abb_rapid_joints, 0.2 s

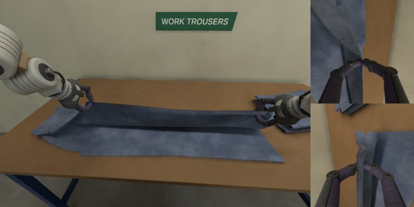R joints 132 59 -118 116 -61 -16 -36, 521 -370 926, 67 -1 -74, -74 1 -67, 0, tips 0 -10 143, 0 6 143. L joints 129 45 -108 116 -71 -14 -21, 522 287 955, 66 -1 -75, 75 0 66, 0, tips 0 9 143, 0 -7 143. Torso joints 360. Base. Head 3 35. Camera 126 5 1245, 81 5 -58, 6 -100 0
T_ROB_R: MoveAbsJ [131.7,59.1,-118.4,115.8,-61.2,-16.2,-36.5], vmax, fine, tool0;
T_ROB_R: g_MoveTo 0.0;
T_ROB_R: Set_thumb [0.0,-10.0,142.9];
T_ROB_R: Set_index [0.0,5.7,142.5];
T_ROB_L: MoveAbsJ [128.9,44.8,-107.6,115.7,-71.3,-13.8,-20.6], vmax, fine, tool0;
T_ROB_L: g_MoveTo 0.0;
T_ROB_L: Set_thumb [0.0,8.7,143.0];
T_ROB_L: Set_index [0.0,-6.9,143.1];
Set_torso [360.4];
Set_base [0.0,0.0,0.0];
Set_head [3.3,35.5];

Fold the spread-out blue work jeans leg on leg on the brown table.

T_ROB_R: MoveAbsJ [128.8,59.3,-119.8,115.7,-58.4,-18.5,-37.4], vmax, fine, tool0;
T_ROB_R: Set_thumb [0.0,15.5,127.0];
T_ROB_R: Set_index [0.0,-29.1,116.4];
T_ROB_L: MoveAbsJ [126.3,45.0,-109.0,116.0,-69.2,-16.6,-20.8], vmax, fine, tool0;
T_ROB_L: Set_thumb [0.0,-17.4,126.1];
T_ROB_L: Set_index [0.0,30.3,115.1];
Set_torso [377.1];
Set_base [0.1,0.0,0.0];
